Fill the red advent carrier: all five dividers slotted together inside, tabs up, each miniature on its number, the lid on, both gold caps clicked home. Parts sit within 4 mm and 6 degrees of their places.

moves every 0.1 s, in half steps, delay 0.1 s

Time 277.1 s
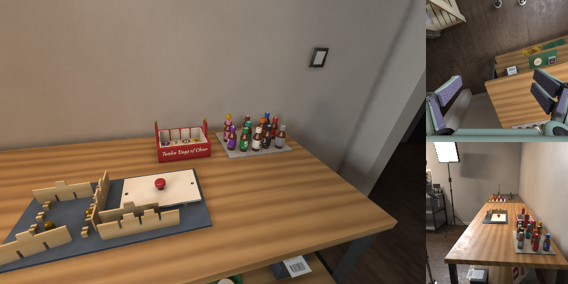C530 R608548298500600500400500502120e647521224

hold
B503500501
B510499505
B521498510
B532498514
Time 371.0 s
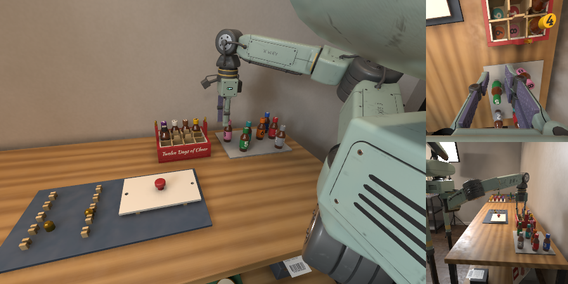C530 R515569411499600500484499599030e589522360

R585510514
R554506510
R524502504
R504500501
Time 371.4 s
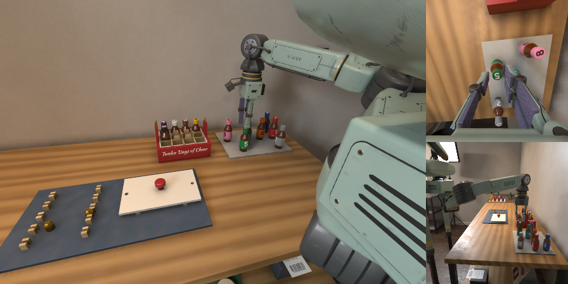C530 R533571414499600500484500599030e600525354

hold
R500500500500498500500
hold
hold
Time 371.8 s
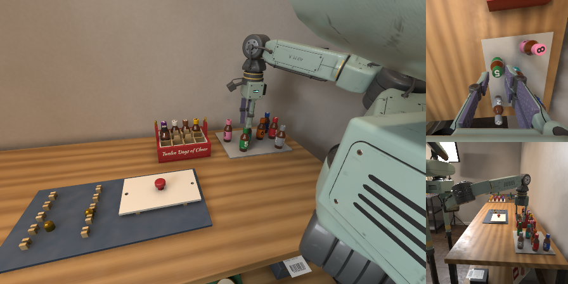C530 R534571414500600500483500599030e600525354

R499514502
R499528502
R500534500
R501530498
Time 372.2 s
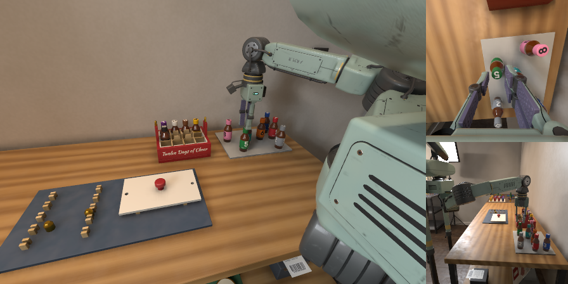C530 R534574415500600500483500598030e600526355

R500518500
hold
hold
hold
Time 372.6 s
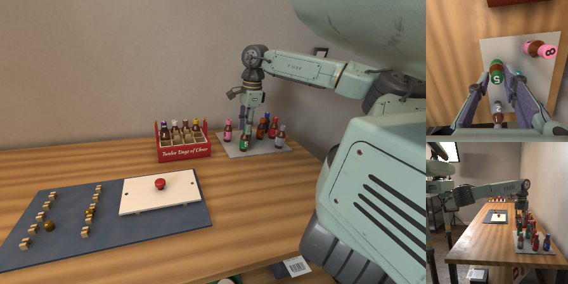C530 R534578415500600500483500598030e601528355

R500500500500500500484
hold
hold
hold
hold
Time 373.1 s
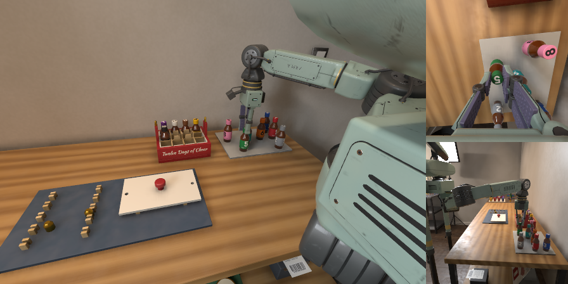C530 R534578415500600500483500598021e601528355

hold
R494480498
R485448497500500500490
R458432494
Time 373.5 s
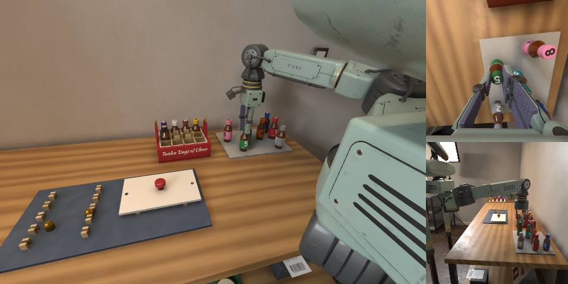C530 R533576414500600500483500598020e600527355

R424442487e446460519
R400458483
R391464482
R393466483
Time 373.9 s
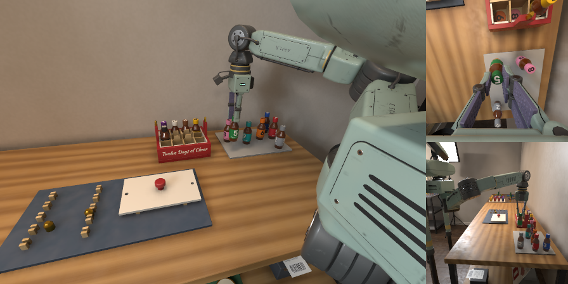C530 R519564412500600500483500598020e590520358

R391468482
R394472489
R389476497
R388486509
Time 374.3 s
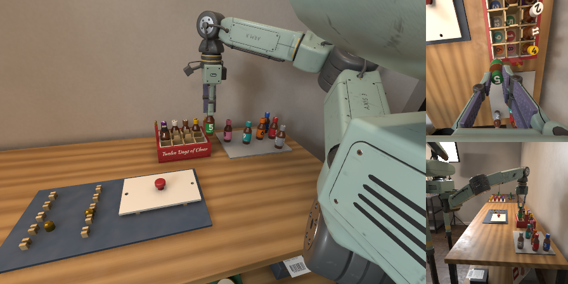C530 R496558409500600500483500598020e573516364

R389494521
R404504524
R428516521
R458520512
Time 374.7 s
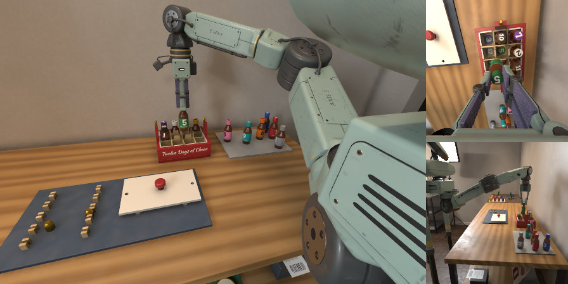C530 R474556412500600499483501598020e550516368

R483512508
hold
hold
hold
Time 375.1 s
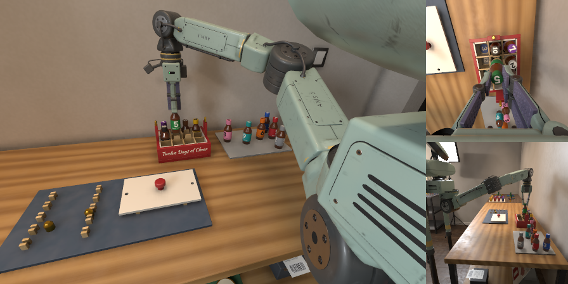C530 R468559414500600500483500598020e544518369

R500510500
R500520500
R502526501
R503526499
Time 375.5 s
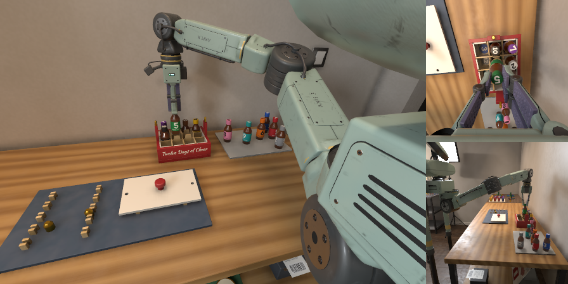C530 R468561414500600500483500598020e545519370

R502526501
R500526500
R500534500
R500542500
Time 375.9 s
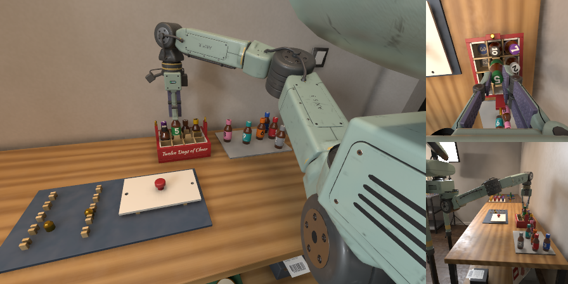C530 R468566414500600500483500598020e546521371

R500548500
R500544500
R500526500
hold
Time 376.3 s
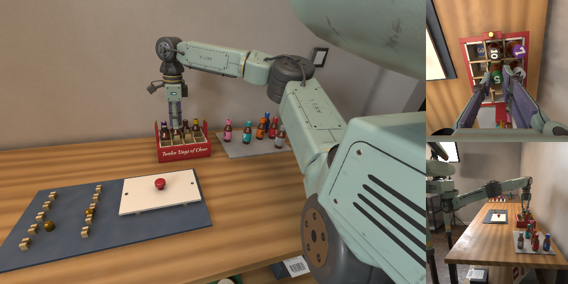C530 R468576414500600500483500598020e548525372

hold
R500500500500500500510
hold
hold
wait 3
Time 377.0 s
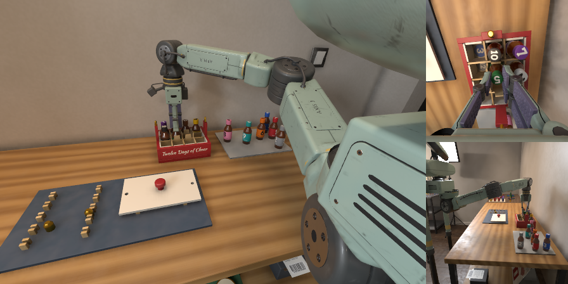C530 R468577414500600500483500598020e548526372

hold
hold
R500484500
R500454500
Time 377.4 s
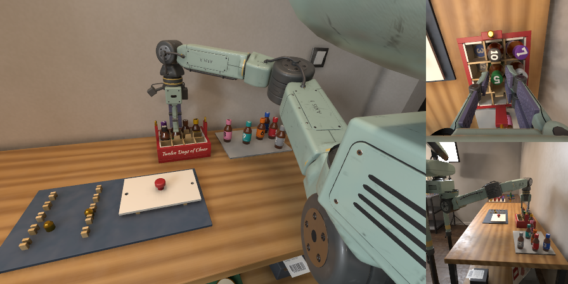C530 R468577414500600500483500598030e548526372

R514432505
R537426510
R565444518
R590476525
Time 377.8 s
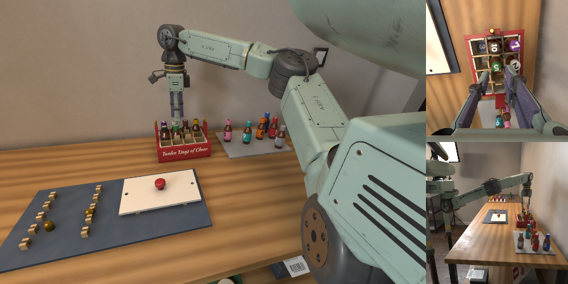C530 R471565415499600500483500598030e549521370

R599502529
R605512530
R602512528
R605512530
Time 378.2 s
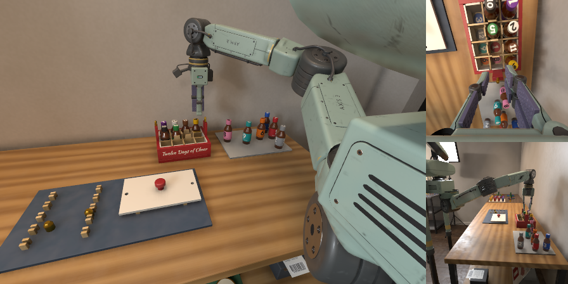C530 R491562420499600500483500598030e564520369

R603512529
R603512529
R602510528
R603510529
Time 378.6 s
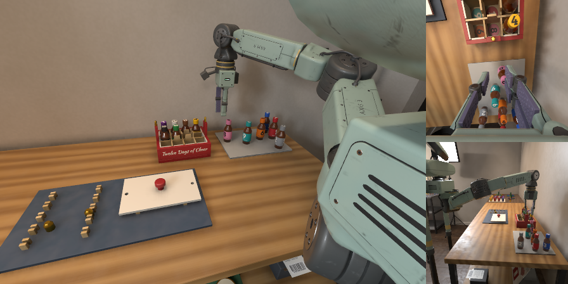C530 R514565427499600500483500598030e578522365

R603512529
R603512529
R605512530
R603510529
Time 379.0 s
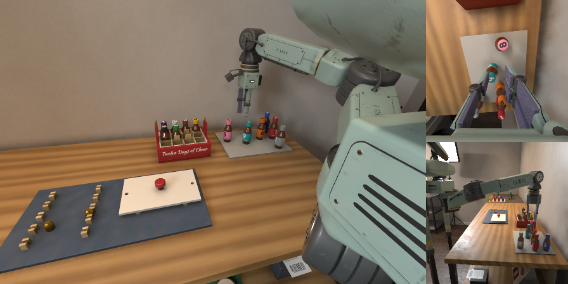C530 R536567433499600500483500598030e589524361

R601510530
R603512529
R596512526
R579508522
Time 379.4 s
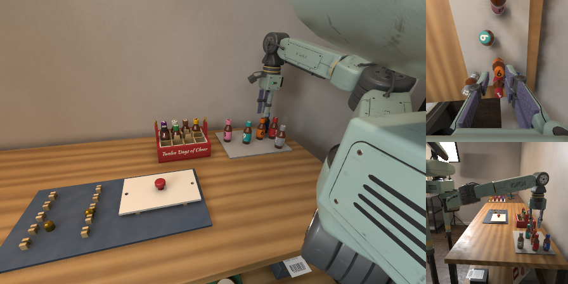C530 R557569439499600500483500598030e595527359

R550504515
R523502506
hold
hold
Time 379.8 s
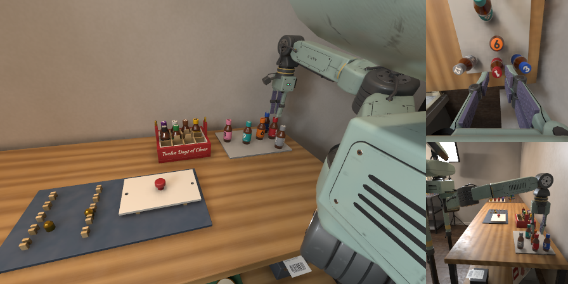C530 R569571442499600500483500598030e597529358

hold
hold
R499514502
R500526500500502500500
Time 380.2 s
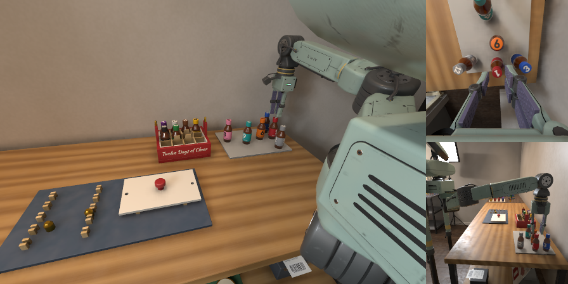C530 R569571442500600500483500598030e597528358

R502534501
R500530500
R500518500
hold
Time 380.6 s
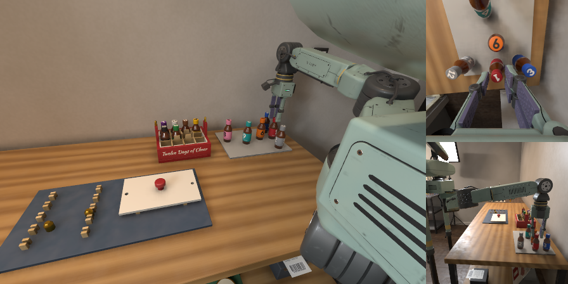C530 R569577442500600500484500599030e598531358

hold
hold
R498500499501500498484
hold
R500500500500500500500
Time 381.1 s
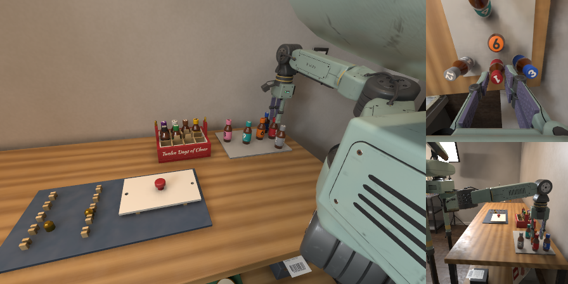C530 R569578442500600500483500599030e599531358

hold
hold
hold
R499480502
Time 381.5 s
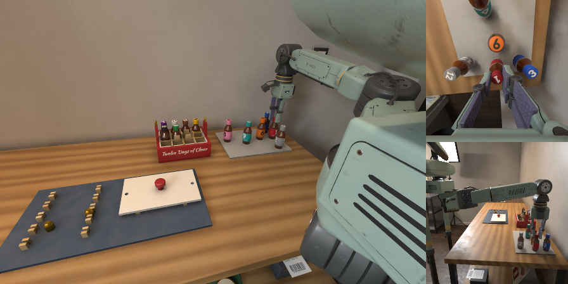C530 R569578442500600500484500599020e599531358

R499444502500500500490
R500412500
R501396498
R491396496
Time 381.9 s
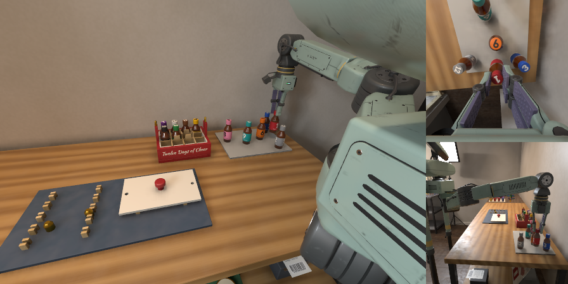C530 R569567442500600500483500599020e596527358

R473400489
R450426478
R423462464
R405490458
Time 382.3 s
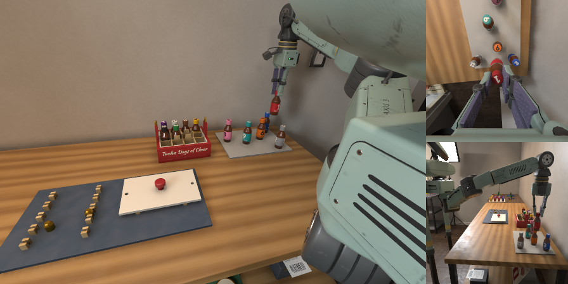C530 R564547440500600500484500599020e588517358

R399500456e497484493
R399500456e489484498
R399500453
R396500454
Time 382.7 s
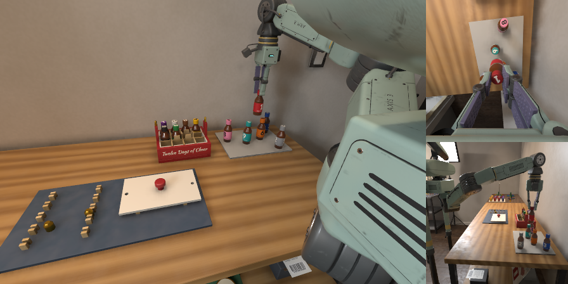C530 R544546431501600501484500599020e587514357

R399500456
R399500456
R398500455
R398500455
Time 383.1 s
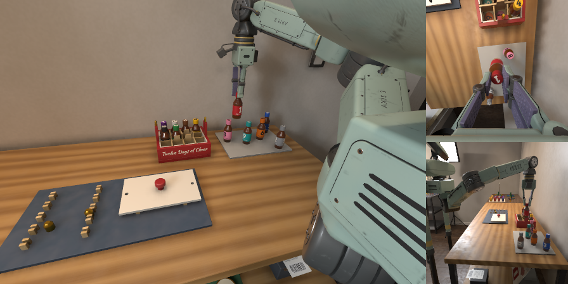C530 R522546421501600500484500599020e582512359

R401500454
R400502459e448504520
R399506468e438518528
R402520491
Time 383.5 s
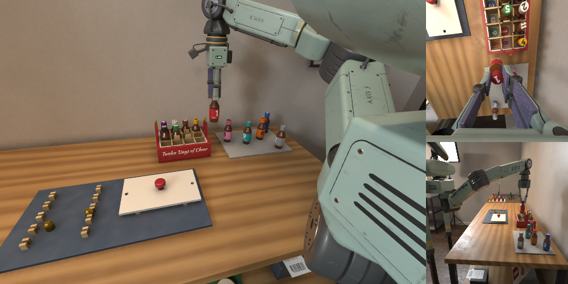C530 R500546412500600501484500599020e572511362

R411538521
R428550535
R451552532
R474538521
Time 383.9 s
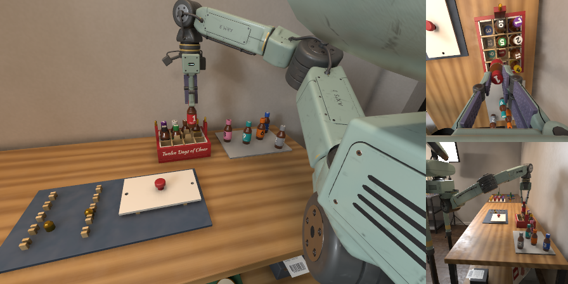C530 R482553414501600500484501599020e555516368

R490518510
hold
hold
hold
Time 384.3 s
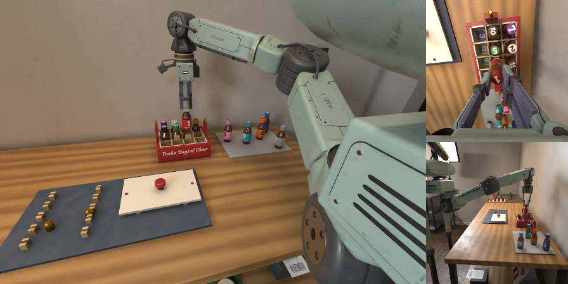C530 R478559416500600500484500599020e552519370

hold
R503508499
R503520499
R500526500
R500524500
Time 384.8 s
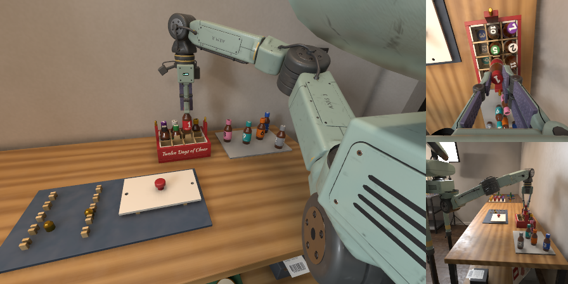C530 R478561416500600500484500599020e553520370

R500524500
R500526500
R498536499
R500542500
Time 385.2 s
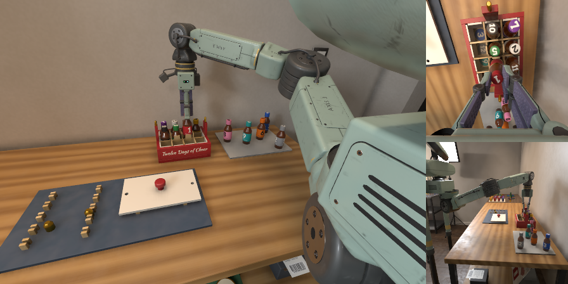C530 R478566416500600500483500599020e554522371

R502546501
R500540500
R501526498
hold
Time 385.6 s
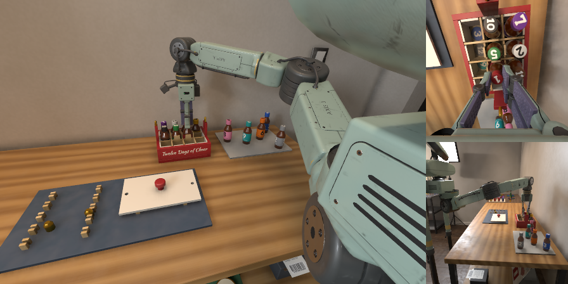C530 R478576417500600500484500599020e556526372

R500500500
hold
R500500500500500500510
hold
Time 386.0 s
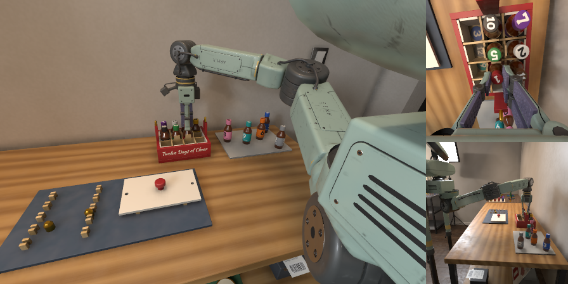C530 R478577416500600500484500599020e556527372

hold
hold
R500496500
R500472500500498500500
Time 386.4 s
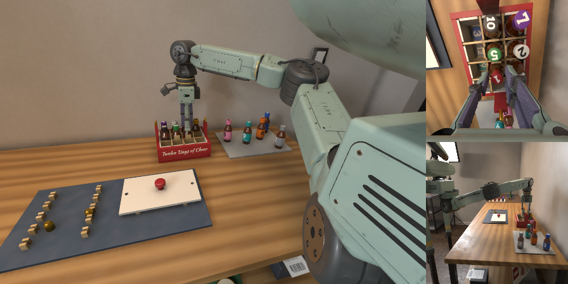C530 R478577416500600500484500599030e557527372

R503446502
R523430509500496500500
R548436518500494500500
R574458531500494500500
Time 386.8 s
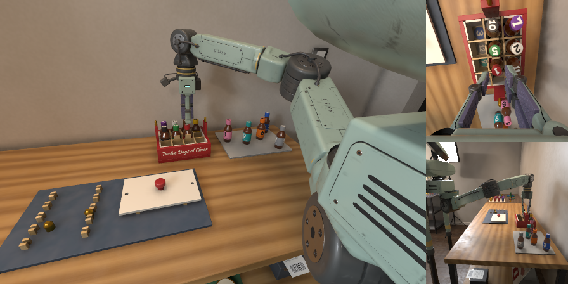C530 R480567417500600500482500598030e556523371

R585484536500494500500
R591508537498494499500
R590522535498494499500
R587532535500494500500
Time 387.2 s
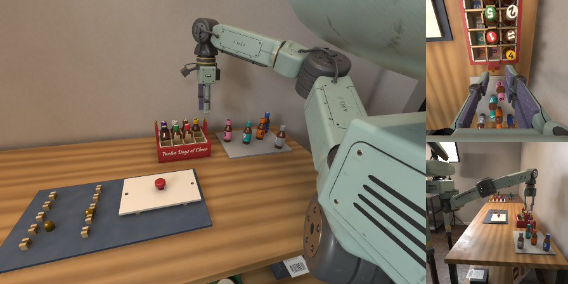C530 R495562423500600500478499598030e566522369

R587536535
R573532528500496500500
R556526521
R528514512501498498500
